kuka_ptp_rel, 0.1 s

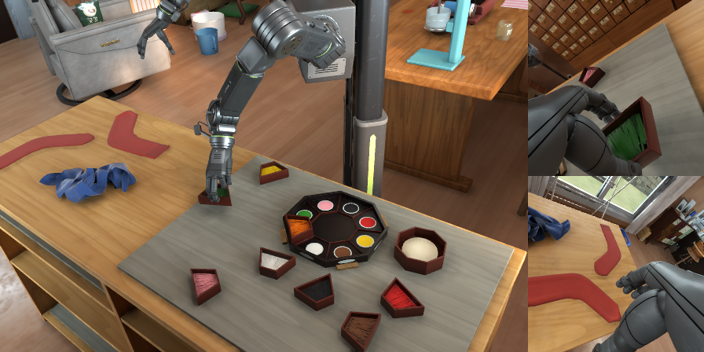R joints 123 26 -112 99 -98 67 -105, 566 -60 1135, 0 0 -100, 100 0 0, 81, tips 13 -10 103, 18 89 104, 3 90 105, -11 90 102, -24 88 86. L joints -36 131 -3 123 60 -60 142, 405 439 932, 0 0 -100, -30 -96 0, 52, tips 13 -6 104, 20 -71 105, 6 -71 105, -8 -34 51, -18 -34 46. Torso joints 740. Base. Camera 312 1418 1681, -3 -80 -59, -99 10 -9

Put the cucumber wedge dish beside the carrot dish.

L: PTP_REL {A1 7.38, A2 -0.41, A3 -9.07, A4 3.36, A5 -8.03, A6 5.09, A7 -3.66}
L: GRIP(37.3)
L: SET_ring({ring_x 0.0, ring_y 0.0, ring_z -0.9})
